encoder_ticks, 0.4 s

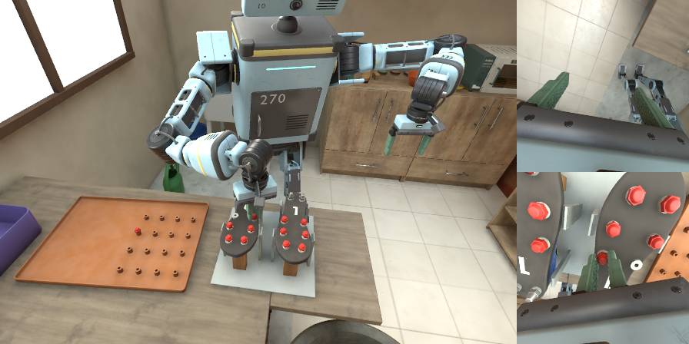R joints 73 35 -61 98 66 -105 46, 476 -195 154, -1 -2 -100, 15 -99 2, 16. L joints 130 68 -118 122 97 -83 40, 377 330 248, 0 1 -100, -20 -98 0, 100. Torso joints 495. Base. Camera 1040 -307 768, -77 17 -62, 20 98 1
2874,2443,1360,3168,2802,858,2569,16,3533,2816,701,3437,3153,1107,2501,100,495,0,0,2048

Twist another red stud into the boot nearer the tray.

2886,2448,1344,3165,2817,869,3099,0,3533,2817,702,3438,3153,1107,2501,100,494,0,0,2048
